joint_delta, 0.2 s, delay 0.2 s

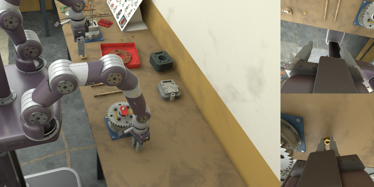R joints 4 39 36 84 1 21 -25, 451 -214 39, 0 0 -100, 35 -94 -1, 18. L joints 8 -19 22 126 0 50 -8, 286 220 311, 1 1 -100, -1 -100 -1, 94. Torso joints 798. Base. Camera 88 -1007 1199, 29 66 -69, 94 -32 9

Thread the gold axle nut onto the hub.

R497351454577498615485482 L500501500499500500500500 B500500500
